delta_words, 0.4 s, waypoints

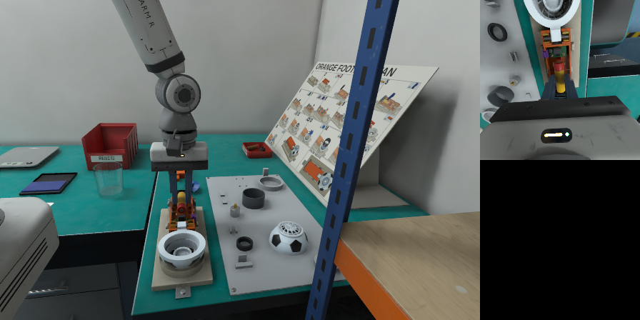R -112 289 510, 0 100 1, -98 1 -20, 17. Base. Camera 359, 2 36 93, 100 -5 0

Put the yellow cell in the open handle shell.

R left 1 down 8 away 1 close 17 B500500500
